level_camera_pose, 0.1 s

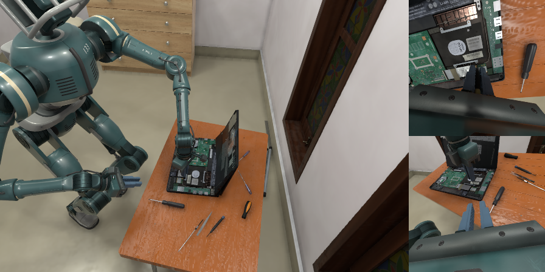R -219 934 654, 79 48 38, 43 1 -90, 14. L -38 1004 759, 1 100 0, -51 1 -86, 9. Base. Camera 1069, 4 71 70, 100 -5 0
R445734414579548538543501410014 L491751440501600500449501414009 B500500500

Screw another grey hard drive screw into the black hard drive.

L490751440501600500466501406000
